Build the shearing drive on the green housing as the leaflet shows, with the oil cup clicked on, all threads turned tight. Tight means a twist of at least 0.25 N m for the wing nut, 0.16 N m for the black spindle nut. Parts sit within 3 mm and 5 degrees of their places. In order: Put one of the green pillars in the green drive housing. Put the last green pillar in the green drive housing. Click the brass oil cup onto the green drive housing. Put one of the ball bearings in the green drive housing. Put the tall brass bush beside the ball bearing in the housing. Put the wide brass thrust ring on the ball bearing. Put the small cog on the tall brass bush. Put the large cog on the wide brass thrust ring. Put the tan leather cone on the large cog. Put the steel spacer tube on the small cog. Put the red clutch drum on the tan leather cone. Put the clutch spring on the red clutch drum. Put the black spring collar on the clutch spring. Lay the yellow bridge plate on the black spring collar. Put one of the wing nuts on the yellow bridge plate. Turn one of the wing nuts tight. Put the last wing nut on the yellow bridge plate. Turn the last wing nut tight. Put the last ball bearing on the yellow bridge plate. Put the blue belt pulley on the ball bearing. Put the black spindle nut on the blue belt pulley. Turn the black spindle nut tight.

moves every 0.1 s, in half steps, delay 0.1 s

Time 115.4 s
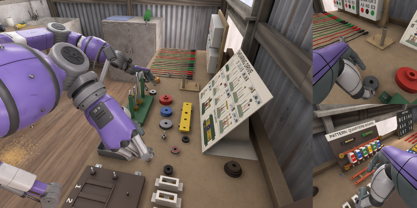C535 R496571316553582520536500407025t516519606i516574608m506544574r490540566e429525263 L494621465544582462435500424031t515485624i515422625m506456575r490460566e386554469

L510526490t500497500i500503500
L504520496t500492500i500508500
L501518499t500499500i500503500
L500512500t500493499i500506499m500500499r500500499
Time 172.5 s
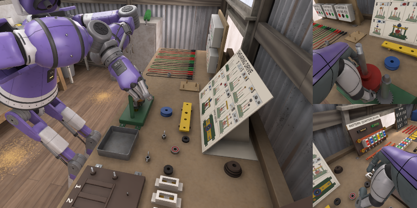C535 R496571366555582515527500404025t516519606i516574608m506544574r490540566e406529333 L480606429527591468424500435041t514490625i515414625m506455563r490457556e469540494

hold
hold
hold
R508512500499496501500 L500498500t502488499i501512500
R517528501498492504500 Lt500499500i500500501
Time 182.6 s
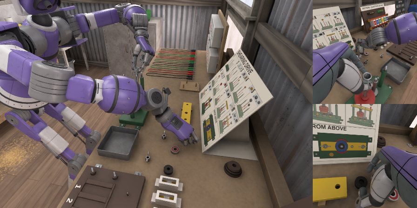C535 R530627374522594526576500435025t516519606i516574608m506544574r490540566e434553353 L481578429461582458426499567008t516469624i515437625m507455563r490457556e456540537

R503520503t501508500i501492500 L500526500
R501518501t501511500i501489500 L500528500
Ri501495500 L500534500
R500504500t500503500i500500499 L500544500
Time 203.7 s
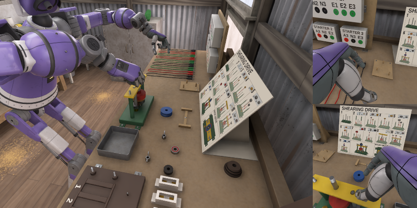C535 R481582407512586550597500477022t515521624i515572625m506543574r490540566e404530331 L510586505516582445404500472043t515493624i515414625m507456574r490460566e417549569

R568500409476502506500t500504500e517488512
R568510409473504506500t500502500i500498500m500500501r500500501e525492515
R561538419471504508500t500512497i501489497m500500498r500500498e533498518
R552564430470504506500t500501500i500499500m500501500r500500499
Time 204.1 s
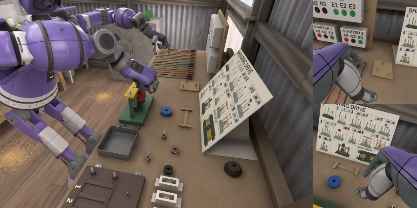C535 R495581388508594534597501475016t515525624i515569625m506543574r490540566e406526334 L510586505516582445404500472043t515493624i515414625m507456574r490460566e417549569

R540590449470502506500t501507499i501493499m500500499r500500499
R528602466473502506500t501511497i501489497m500500497r500500497
R521612475474504505500t499496501i499503501m500500501r500500501
R519608479477504505500t499492502e543548520
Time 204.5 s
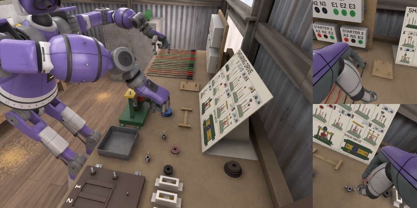C535 R504597375503599515596501473003t516534623i516559624m506543573r490540564e415530338 L510586505516582445404500472043t515493624i515414625m507456574r490460566e417549569

R513586485481502504500m500500502e536546515
R507556490487502501500m500500501
R504526496t500499500
R500512497497500500500
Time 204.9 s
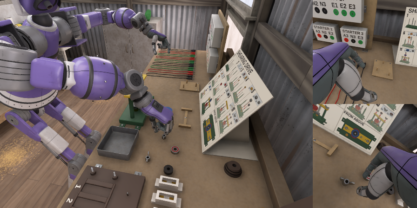C535 R507615371500600501596500471014t515527625i515567626m507543574r490540566e422538342 L510586505516582445404500472043t515493624i515414625m507456574r490460566e417549569

hold
hold
R504508510500502500500
R508518520
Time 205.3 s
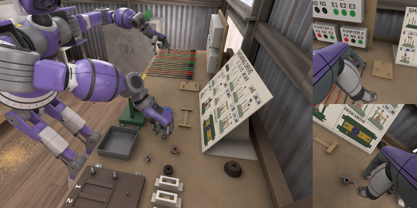C535 R507616371500600500596500471014t515527624i515567626m507543575r490540566e423539342 L510586505516582445404500472043t515493624i515414625m507456574r490460566e417549569

R510528529501504501500
R512530530500506500500
R509530524500504500500
R505524514t500503500i500496500
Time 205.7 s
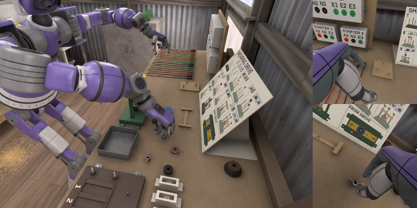C535 R509621376500600500595500468014t515527624i515567626m507543575r490540566e427542346 L510586505516582445404500472043t515493624i515414625m507456574r490460566e417549569

R501520504t500505500i500494500
R501518501t500505500
R500512500t500505500i501494500
Rt500504500i501494500
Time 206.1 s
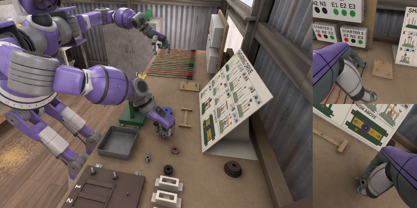C535 R509626378500600500595500468007t515531624i515562626m507543575r490540566e429545347 L510586505516582445404500472043t515493624i515414625m507456574r490460566e417549569

Rt500502499i500497499
Rt500505498i501493497m500500498r500500499
Rt501510497i502490496m500500497r500500497
Rt501512496i502490496
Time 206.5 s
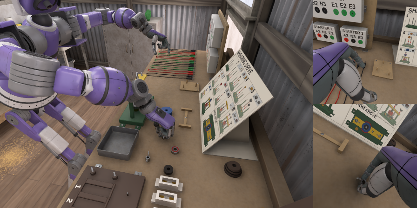C535 R509626378500600500595500468005t515531624i516560625m507543574r490540566e429545347 L510586505516582445404500472043t515493624i515414625m507456574r490460566e417549569

Rm500500497r500500497
Ri501490497m500500497r500500497
Rm500500497
Rt502510497m500500497r500500497
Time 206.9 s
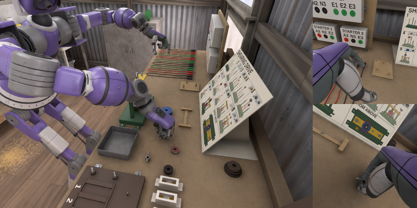C535 R509626378500600500595500468004t515533624i516559625m507544570r490541562e429545347 L510586505516582445404500472043t515493624i515414625m507456574r490460566e417549569

R500498500
R500492500m500500497r500501497
R500480500
R498458504500498500500m500500497r500501498
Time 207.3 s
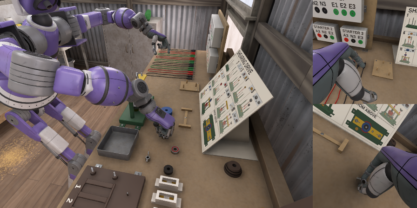C535 R509626378500600500595500468004t515533624i516559625m507544567r490541559e429545347 L510586505516582445404500472043t515493624i515414625m507456574r490460566e417549569

R498438510500494500500
R497416517500486500500m500501497r500501499e485450492
R492404524500478500500e479444492
R491394528500474500500
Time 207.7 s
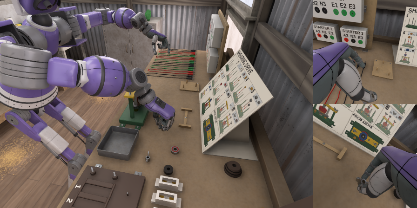C535 R509614380500600500596500473004t515533624i516559625m507544564r490542557e427538346 L510586505516582445404500472043t515493624i515414625m507456574r490460566e417549569

R489396529500474500500
R489396529500474500500
R486398535501474501500
R483406549501472501500
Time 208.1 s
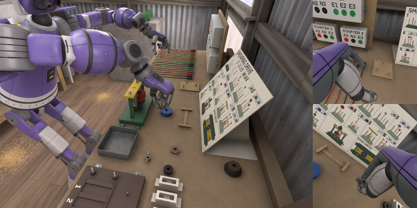C535 R506592386501600500600499491004t515533624i516559625m507545563r490542556e422528344 L510586505516582445404500472043t515493624i515414625m507456574r490460566e417549569

R478416562500470500500e494460514
R472434575499470501500
R469450589500470500500
R464474596501472501500
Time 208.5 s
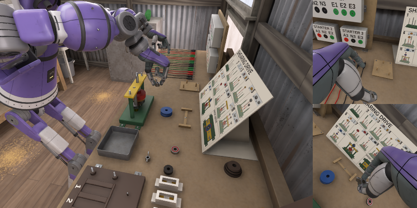C535 R502575398500600500599500512004t515533624i516559625m507545563r490542556e420520346 L510586505516582445404500472043t515493624i515414625m507456574r490460566e417549569

R461488602501472501500
R463496601500474500500e523484533
R463502601500476500500e526484539
R464514602501474501500e530492541
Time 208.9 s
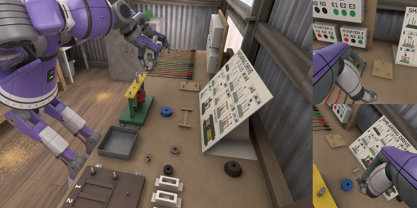C535 R494571418500600500595500531004t515533624i516559625m507545563r490542556e424517352 L510586505516582445404500472043t515493624i515414625m507456574r490460566e417549569

R464528596501474501500e533502541
R467542588501476499500e534510539
R473550574501478499500e533516535
R481546547501486501500
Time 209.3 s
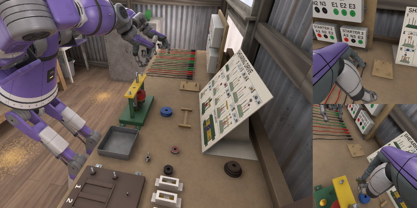C535 R487576439500600500588500548004t515533624i516559625m507545563r490542556e431516361 L510586505516582445404500472043t515493624i515414625m507456574r490460566e417549569

R491536522501494501500
R496520507
R499508501
hold
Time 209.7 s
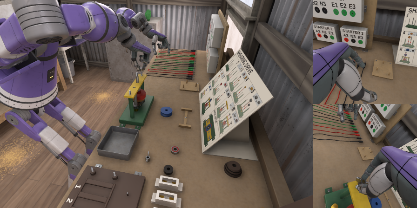C535 R484584445499600500584500554004t515533624i516559625m507545563r490542556e434519364 L510586505516582445404500472043t515493624i515414625m507456574r490460566e417549569

hold
R503504497
R504506496
R503510497
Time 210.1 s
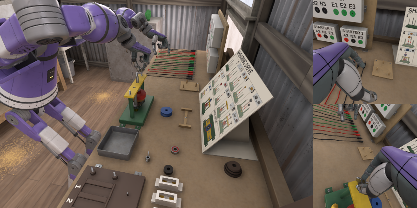C535 R485585445499600500584500553004t515533624i516559625m507545563r490542556e435519364 L510586505516582445404500472043t515493624i515414625m507456574r490460566e417549569

R501512499
R500512500
R499512501
R499512501
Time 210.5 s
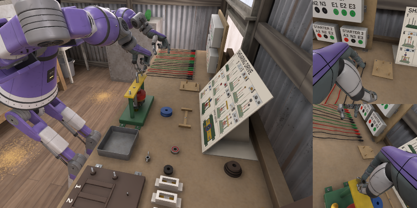C535 R485587445499600500584500553004t515533624i516559625m507545563r490542556e435521364 L510586505516582445404500472043t515493624i515414625m507456574r490460566e417549569

R500512500500506500500
R501508499500540500500e512510516
R500504500500580500500e521500543
R500500500500606500500
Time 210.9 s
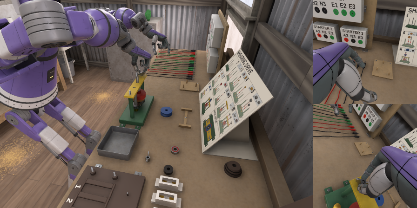C535 R485589445499600501593501537004t515532624i516559625m507545563r490542556e436522365 L510586505516582445404500472043t515493624i515414625m507456574r490460566e417549569

R501500499497614500500
R500502497497618500500
R499502499497614500500
R499500499497582500500
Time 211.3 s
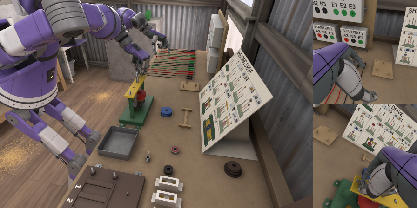C535 R485589445500600501591500458004t514532624i516558625m507545563r490542556e442519382 L510586505516582445404500472043t515493624i515414625m507456574r490460566e417549569

hold
R499502499500508500500t505511498r500501499
hold
hold
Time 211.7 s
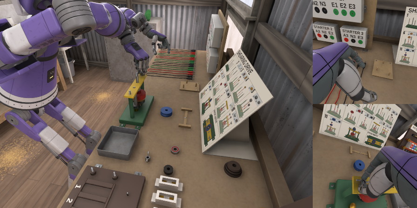C535 R485589445501600501577500436005t514532624i516558625m507545563r490543556e444520391 L510586505516582445404500472043t515493624i515414625m507456574r490460566e417549569

Rt503509497i501492497
Rt501504499i500496499
Rt500499500i500501500
Rt500499500
Rt500498500i500502500
Rt500498500
R500500500t500495500i499505500m500500501r500499501
Rt500491500i499511500m500500502r500498505
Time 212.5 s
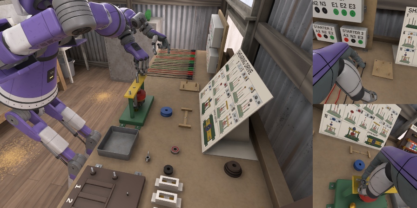C535 R485589445500600500577500436008t514530624i516561625m507545563r490543556e444520391 L510586505516582445404500472043t515493624i515414625m507456574r490460566e417549569

Rt501486500i500516500m500499507r500497506
Rt501488500i500514500m500499505r500498507
Rm499500506r500499505
Rm499500505r500500504
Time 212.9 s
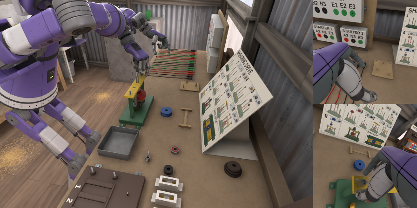C535 R485589445500600500577500436028t515517624i515576625m507544568r490540562e444520391 L510586505516582445404500472043t515493624i515414625m507456574r490460566e417549569

Rm500500505
hold
Rr500500501
R499496501e496488504
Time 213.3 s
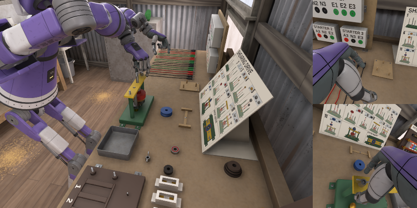C535 R485589445500600500577500436033t515514624i515579625m507544574r490540565e444520391 L510586505516582445404500472043t515493624i515414625m507456574r490460566e417549569

R496490504e496488504
R491490503
R490494498
R480496494
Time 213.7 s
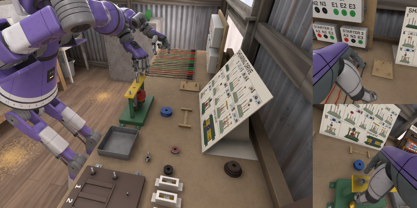C535 R484587445500600500577500436033t515514624i515579625m507544574r490540566e443518392 L510586506516582445404500472043t515493624i515414625m507456574r490460566e417549569

R468498495
R463500504
R463500516
R471500530
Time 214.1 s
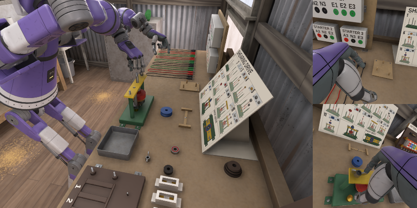C535 R478587445501600501577500436034t515514624i515581625m507544574r490540566e442517390 L510586505516582445404500472043t515493624i515414625m507456574r490460566e417549569

R477502540e509512536
R496502545i500495500e514526533
R513500543i501494500e517538530
R529500528i502492500e516540520
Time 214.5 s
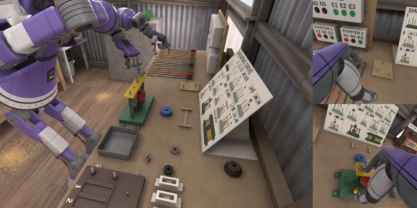C535 R474587452500600500577500436035t515514624i513583625m507544574r490540566e444519396 L510586505516582445404500472043t515493624i515414625m507456574r490460566e417549569

R538502514i503493500e515544505
R540502496e512538489
R535504479i501501500e506526478
R522502465i501504500e498500469
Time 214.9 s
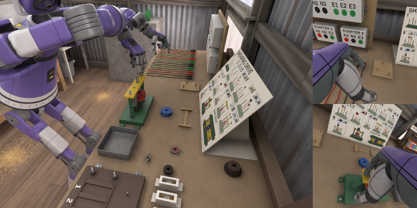C535 R481587454500600500577500436030t515514624i516573625m507544574r490540566e447527397 L510586506516582445404500472043t515493624i515414625m507456574r490460566e417549569

R508502459i500506501e494490464
R491502462i500508501e493488466
R477502467i499509501e494494470
R465500480i499508500
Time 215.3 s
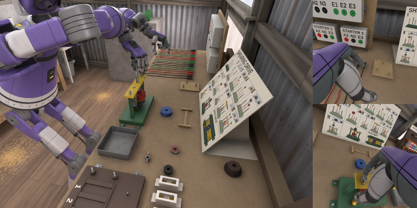C535 R482587447501600501577500437031t515514624i517576626m507544574r490540566e446526391 L510586506516582445404500472043t515493624i515414625m507456574r490460566e417549569

R459500494i498505500
R463500513
R471500527i498498500e501490527
R486500538i499495500e500486538
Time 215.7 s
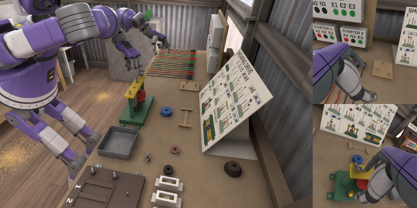C535 R474587447501600501577500436036t515514624i515587626m507544574r490540566e445525389 L510586505516582445404500472043t515493624i515414625m507456574r490460566e417549569

R501500540i499492500e506506538
R517500536i501491500e512528533
R530502529i502490499e510528526
R538502514i503491499
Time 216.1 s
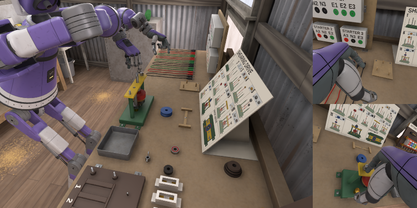C535 R475587453500600500577500436034t515514624i513582625m507544574r490540566e447527396 L510586505516582445404500472043t515493624i515414625m507456574r490460566e417549569

R541502497
R536502480
R527502467i501504501e495490474
R508502462i500506501
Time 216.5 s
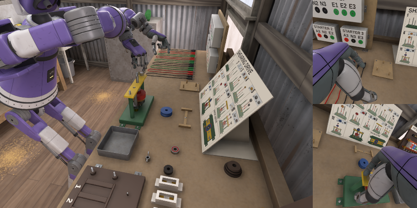C535 R482588453500600500577500436029t515514624i516572624m507544574r490540566e447528396 L510586506516582445404500472043t515493624i515414625m507456574r490460566e417549569

R491500459i500508502
R477500467i499508501
R465500478i499508501
R459500494i498505500
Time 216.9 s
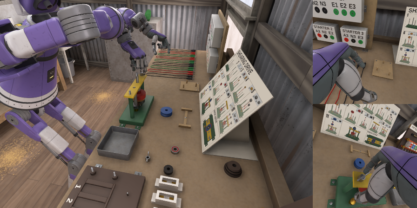C535 R480588446501600501577500437033t515514624i516579626m507544574r490540566e446526389 L510586506516582445404500472043t515493624i515414625m507456574r490460566e417549569

R461500511
R471500527
R482500536i499496500e507510534
R500500538i499493500e509516536
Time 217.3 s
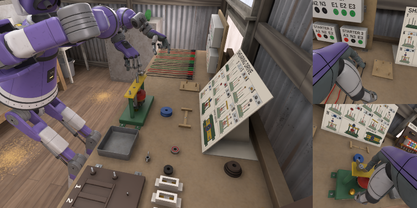C535 R474588448501600500577500436036t515514624i514587626m507544574r490540566e446526390 L510586505516582445404500472043t515493624i515414625m507456574r490460566e417549569

R516500537i500491500
R529500531i502490500
R536502518i503492499
R540502499
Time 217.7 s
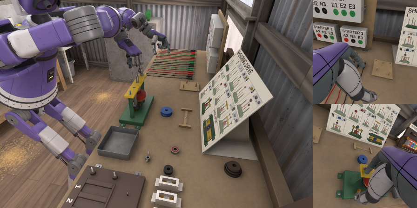C535 R477588455500600500577500436032t515514624i514577625m507544574r490540566e447528397 L510586505516582445404500472043t515493624i515414625m507456574r490460566e417549569

R537502481
R525502468i501503501e495490474
R511502462i500505501e493484469
R494500462i500507501
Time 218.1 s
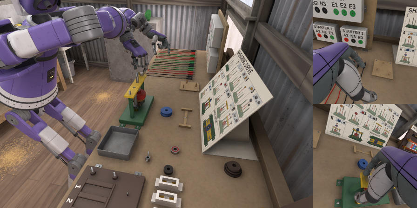C535 R483588451500600500577500436029t515514624i516572624m507544574r490540566e447528395 L510586506516582445404500472043t515493624i515414625m507456574r490460566e417549569

R480500464i499508501
R467500476i499508501
R461500490i498506500
R463500510i498502500
